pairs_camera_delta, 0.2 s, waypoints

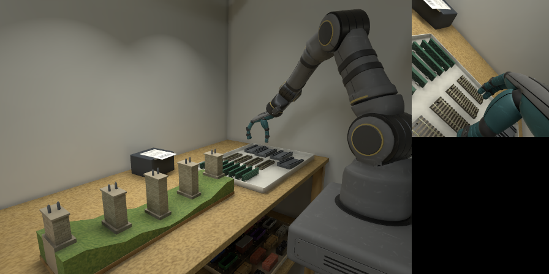R 203 4 988, -3 97 23, -76 -17 62, 64, tips 12 1 105, 17 77 105, 3 77 105. Base. Camera 1181, -1 -97 -23

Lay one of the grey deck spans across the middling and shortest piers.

position x=+52 y=+14 z=+38 rotation rx=+0.7 ry=+0.2 rz=-0.6 thumb thumb_x=+0 thumb_y=+0 thumb_z=+0 index index_x=+0 index_y=+0 index_z=+0 middle middle_x=+0 middle_y=+0 middle_z=+0 | base forward=+0 left=+0 turn_left=+0.0
